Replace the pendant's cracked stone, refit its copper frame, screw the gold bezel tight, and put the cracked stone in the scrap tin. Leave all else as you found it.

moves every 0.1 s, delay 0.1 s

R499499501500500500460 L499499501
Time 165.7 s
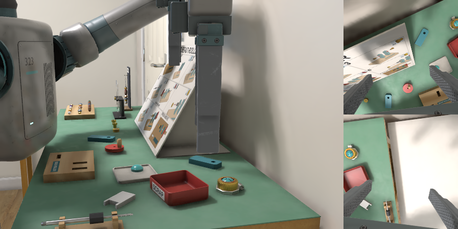C511 R514534367500600500495500400128e454479309 L506517477500600500495500400128e503465560

R500500504500514500460
R501501508500536500460
R503503515500556500460e509488510
R506505522500567500464e513483514
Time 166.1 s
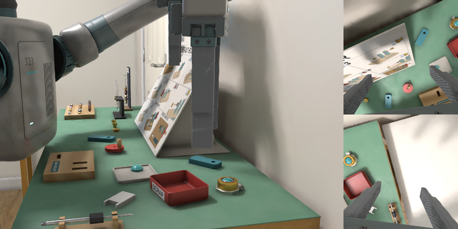C511 R514534368500600500474500403073e454479309 L506517477500600500495500400128e503465560

R508507529500571500500e518479519
R510509534500571500500e522479522
R511510538500571500500e525478526
R512511539500570499500e526478529
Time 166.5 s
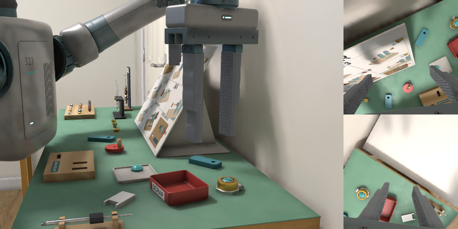C511 R517537377500600500414500448052e459473314 L506517477500600500495500400128e503465560

R512511541500571499500e527477532
R512512541500571499500e527477534
R512512542500572499500e527476537
R513512542500573499500e526476539
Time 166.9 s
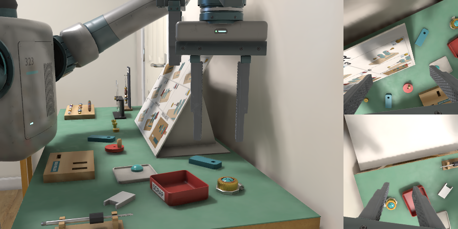C511 R522541390500600500403500523052e467465323 L506517477500600500495500400128e503465560

R513512542500574499500e525476542
R513513542501574499500e524476544
R512516541501574499500e523477546
R511519539501573499500e522479548
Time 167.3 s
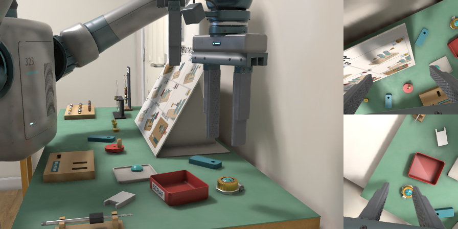C511 R526546403500600499450500587052e475457336 L506517477500600500495500400128e503465560

R510523533500573499500e520482547
R507526524500573499500e516484542
R504527514500574499500e511485536
R501524506500574499500e506484532
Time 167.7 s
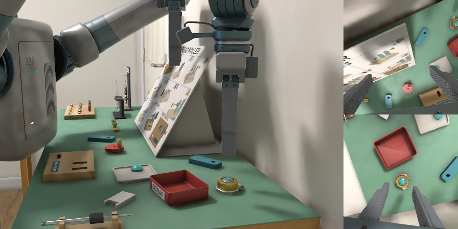C511 R530553413500600499528501596052e481451351 L506517478500600500495500400128e503465560

R499518502500563499500e503486527
R499510501500542500500e501491518
hold
hold
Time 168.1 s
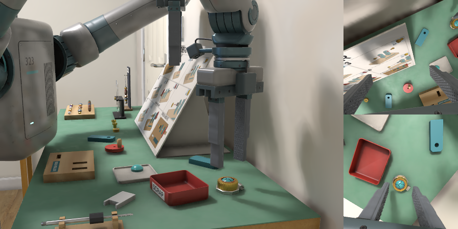C511 R530559414500600500580500560052e482446360 L506517478500600500495500400128e503465560

hold
hold
R498507499e507510495
R498515499e512518490
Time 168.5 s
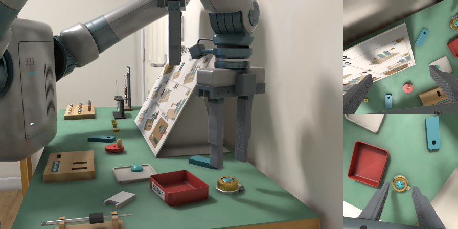C511 R530559414500600500582500557052e482445361 L506517478500600500495500400128e503465560

R498522499e515525485
R499522499e515528484
R499518499e513525486
R498513499e510521488
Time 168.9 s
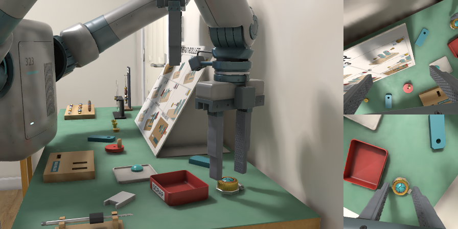C511 R530566414500600500582501557052e486451358 L506517478500600500495500400128e503465560

R498507500e507516490
R498504500e505513491
Re504510494
hold
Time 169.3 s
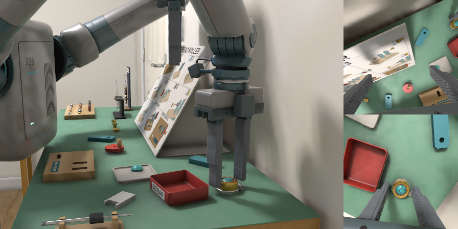C511 R529568414500600500582500558052e488457354 L506517478500600500495500400128e503465560

hold
R499499500500500499460
R499499500500500499460
R499499500500500500463
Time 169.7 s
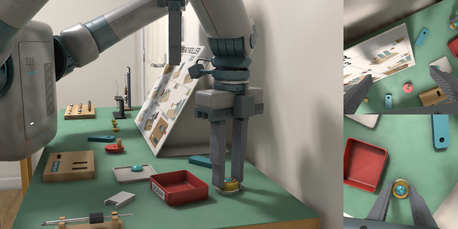C511 R529569414500600500582500557037e488458353 L506517478500600500495500400128e503465560

hold
hold
hold
hold
hold
